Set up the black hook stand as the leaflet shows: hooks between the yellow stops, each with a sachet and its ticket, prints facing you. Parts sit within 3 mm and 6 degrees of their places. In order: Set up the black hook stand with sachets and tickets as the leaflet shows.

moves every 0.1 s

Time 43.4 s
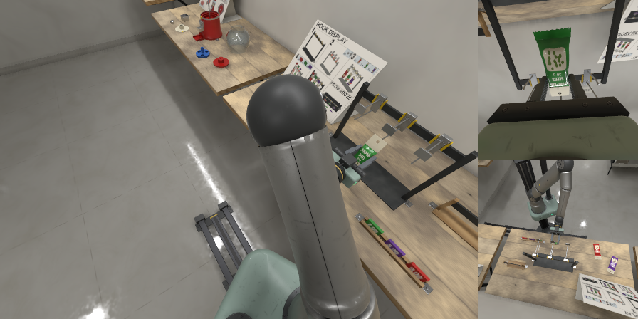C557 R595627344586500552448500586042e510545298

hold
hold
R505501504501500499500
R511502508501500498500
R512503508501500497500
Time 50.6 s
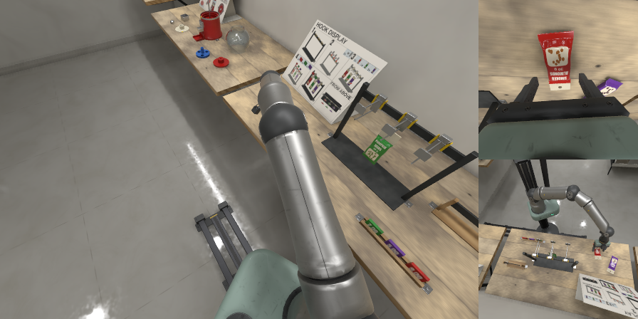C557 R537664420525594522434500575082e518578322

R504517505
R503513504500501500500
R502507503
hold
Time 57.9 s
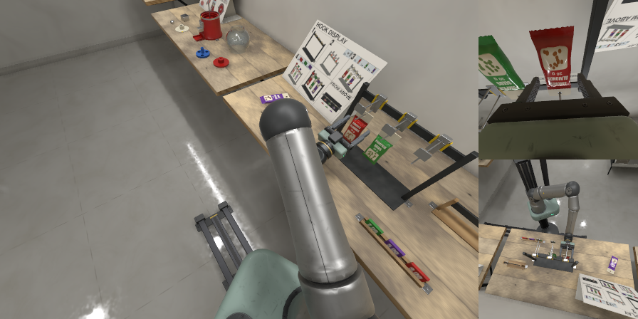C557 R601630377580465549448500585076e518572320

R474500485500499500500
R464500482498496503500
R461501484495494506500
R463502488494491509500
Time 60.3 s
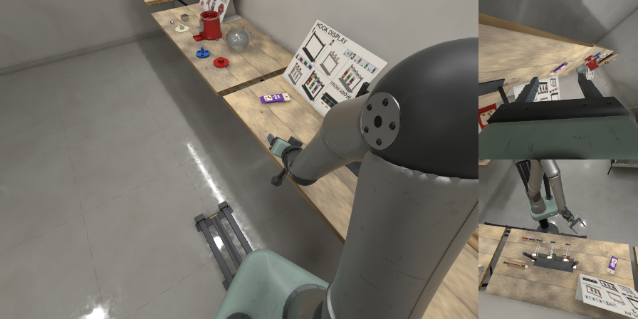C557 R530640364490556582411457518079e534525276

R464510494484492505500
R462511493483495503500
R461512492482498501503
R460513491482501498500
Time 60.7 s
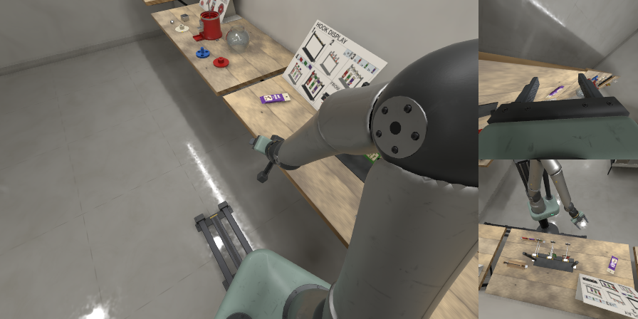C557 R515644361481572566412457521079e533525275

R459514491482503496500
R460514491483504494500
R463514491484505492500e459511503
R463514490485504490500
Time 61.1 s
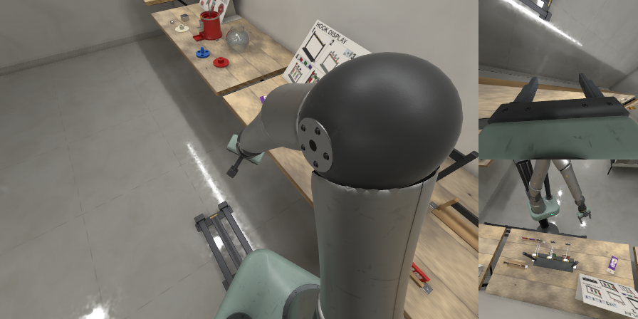C557 R496651357492590543411474537082e518528277

R463514490487502489500
R459515490489498489500
R459516490491495490500
R467514492495495493500
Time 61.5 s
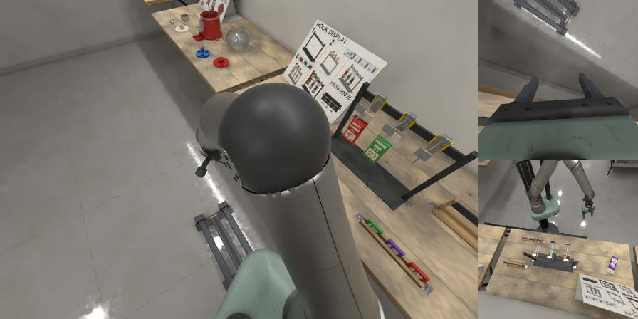C557 R478657352507596526408497538082e501536280

R477510495498495497500
R488505497
hold
hold
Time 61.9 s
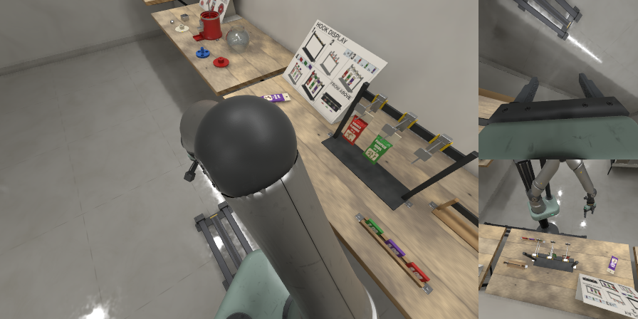C557 R472660351509596525406500534082e497539280

hold
hold
B502503496
B505508489
B508515481
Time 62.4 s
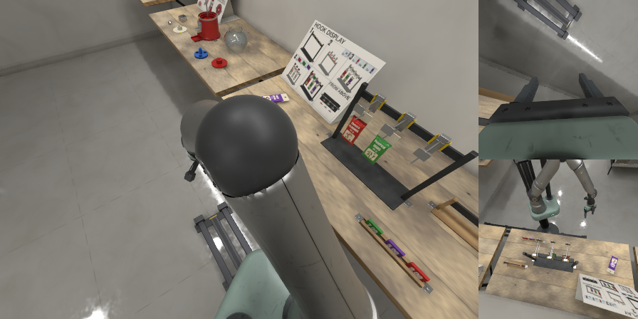C557 R472660351509596525406500534082e497539280

B511521473
B515527465
R500500501 B517533458
B518539452
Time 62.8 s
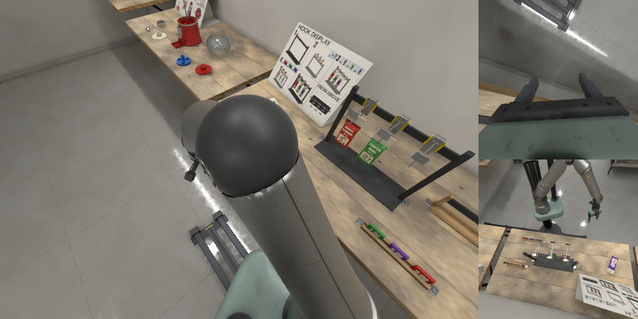C557 R472660351509596525406499534082e497539280

B519545447
B519551442
B518556437
B516560434
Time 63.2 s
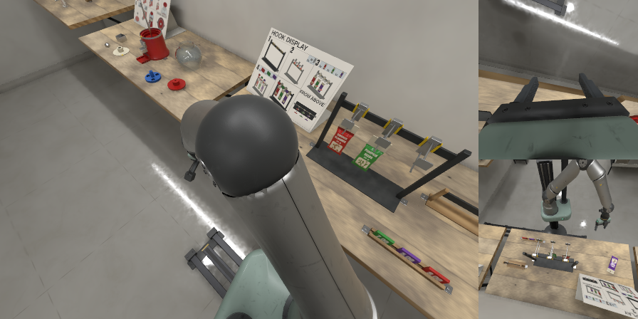C557 R472660351509596525406499534082e496539283

B514564431
B511567429
B508569428
B504568429
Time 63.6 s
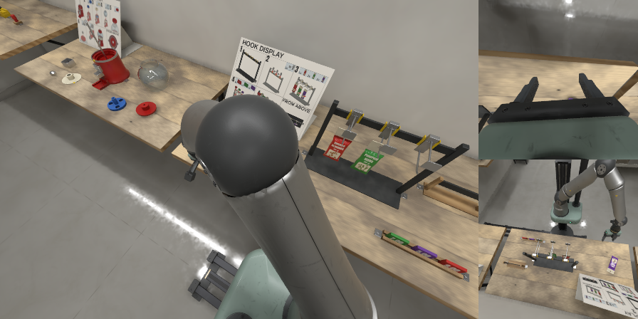C557 R472660351509596525406500534082e497539280

B499567430
B496565432
B493562434
B490558437
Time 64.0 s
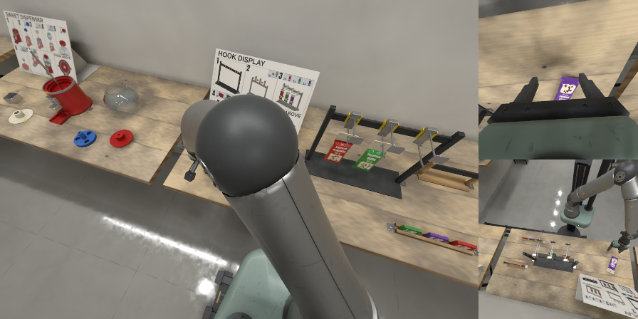C557 R472660351509597525406500534082e497539280

B489553442
B487547447
B486540453
B488534459
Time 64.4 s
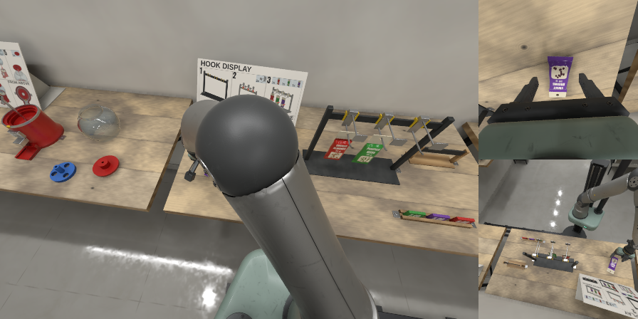C557 R472660351509596525406500534082e496539281

B490527466
B491520474
B493514481
B497506489
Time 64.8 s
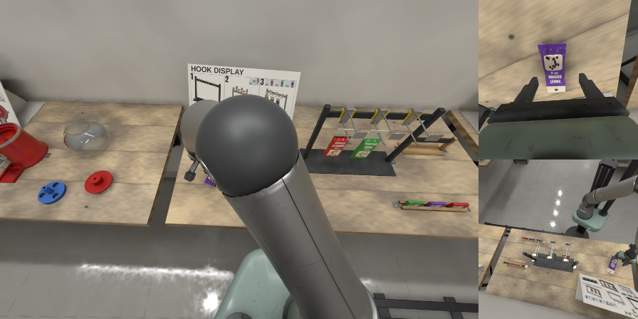C557 R472660351509596525406500534082e497539281

hold
hold
hold
hold
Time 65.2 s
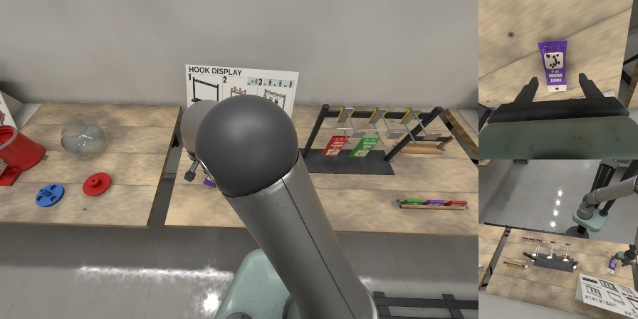C557 R472660351509596525406500534082e497539280

hold
R504494501500501500500
R508490502
R509498503499501500500
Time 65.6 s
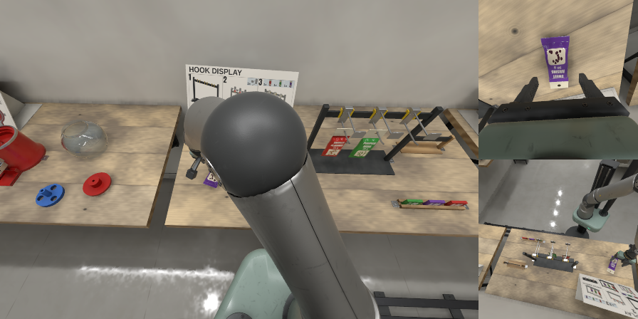C557 R474657351509596525406500535082e499538280

R505507504499501500500
R502507503500501500500
hold
hold
hold
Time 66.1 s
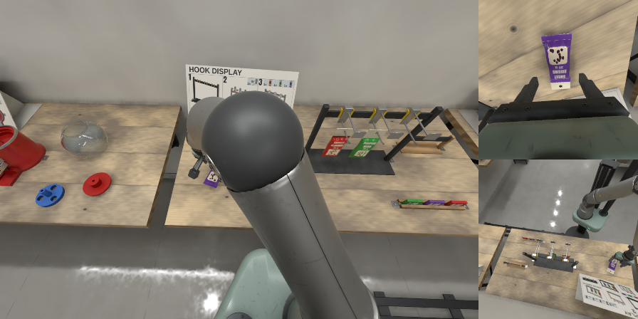C557 R475660352509597524407500536082e499539281

R501508503
R501515506
R501519508
R502519508
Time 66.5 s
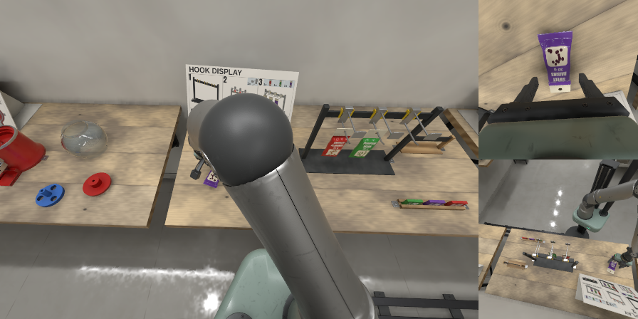C557 R475665355509597524407500536082e497542285

R502517507
R501513505
R500507502500501500500
hold
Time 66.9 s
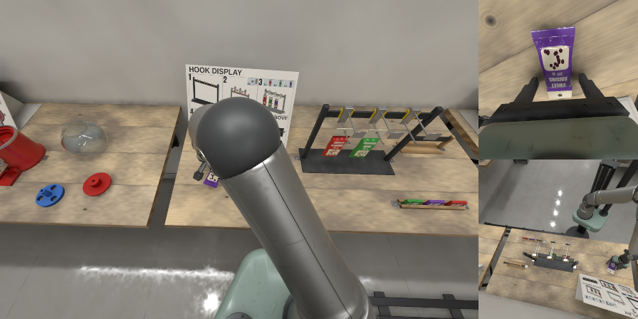C557 R476671357509597524407500537082e495546288

hold
R500499500500500500460
R500500500500500500460
R500500500500500500479
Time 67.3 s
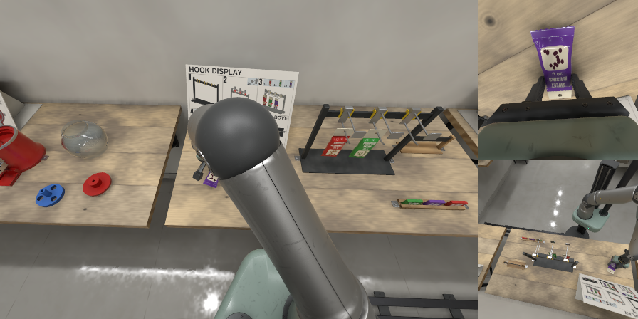C557 R476671357510597524407500537050e495546288

hold
hold
hold
R500486500
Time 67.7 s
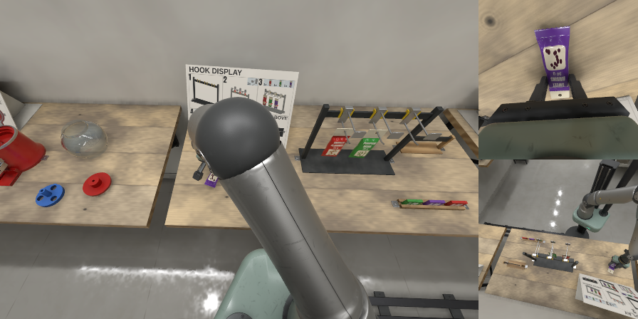C557 R476671357510597524407500537042e495546288

R500473500500500500497
R500472500
R500478501
R500488500
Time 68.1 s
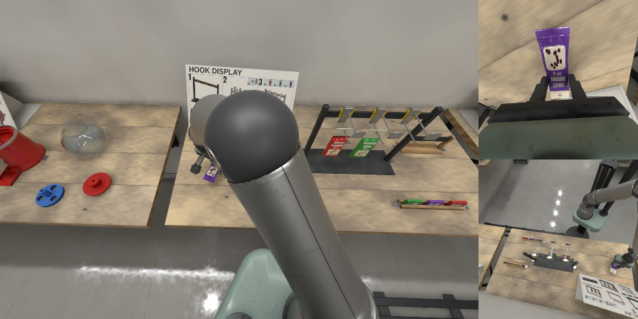C557 R476660357509597524407500537042e499540284

R500496500
hold
hold
hold
R500496500e501495500
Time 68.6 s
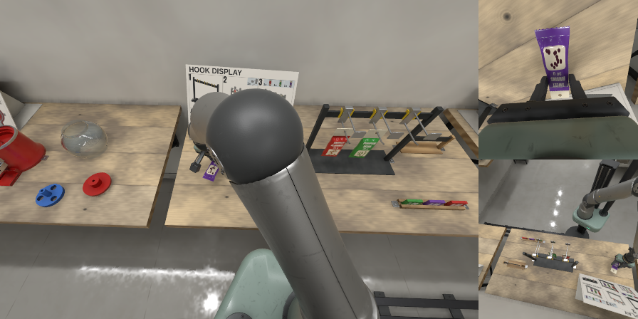C557 R476659357510597524407500537042e499540284

R500488500e501487500
R500480500e501481499
R500476500e502478498
R500477500e501478498
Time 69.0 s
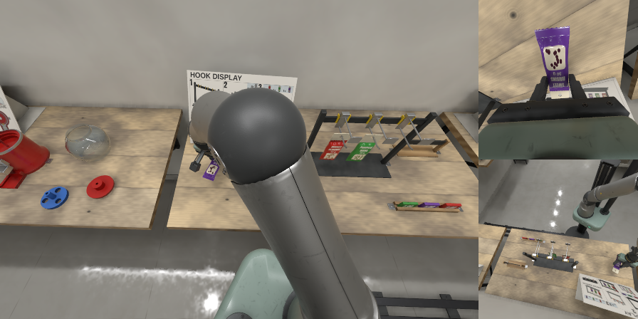C557 R476658357510597524407500537042e500539283

R500478500e500479499
R500480500e500480500
R500481500e500480500
R500484500e499482501
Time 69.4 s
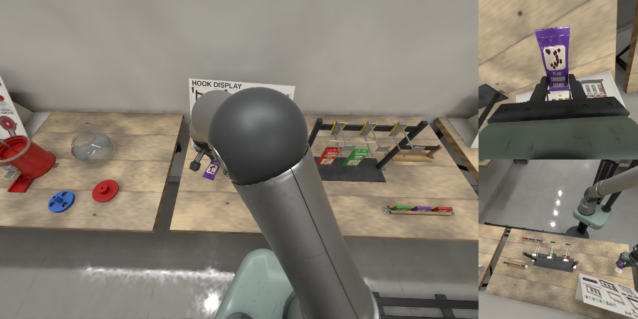C557 R476657357510597524407500537042e500539283

R500491500e498487503
hold
hold
hold
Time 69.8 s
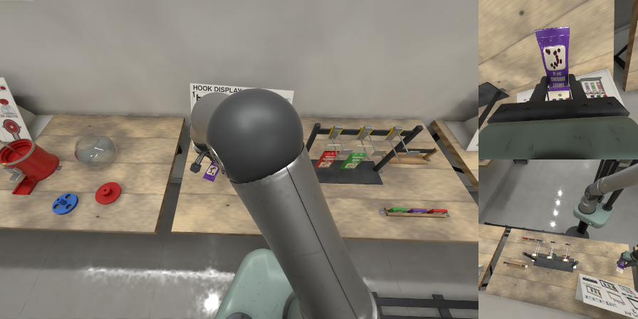C557 R476659357510597524407500537042e499540284

hold
hold
R513504496
R527509493
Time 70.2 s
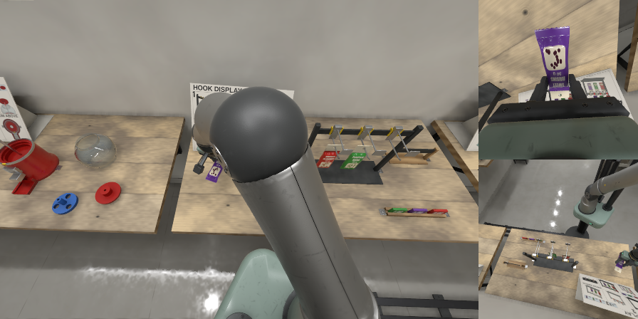C557 R480660356510597524407500537042e500540284

R538512490
R546513488
R550512487
R551511487
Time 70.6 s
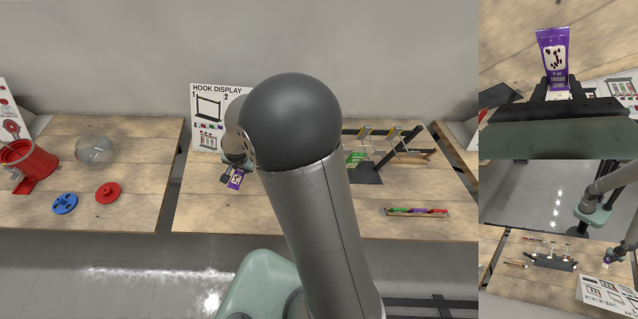C557 R500666350509597524407500537042e507536285

R551510487500500500500
R551508488
R551506488503498499500
R550505489506496499500
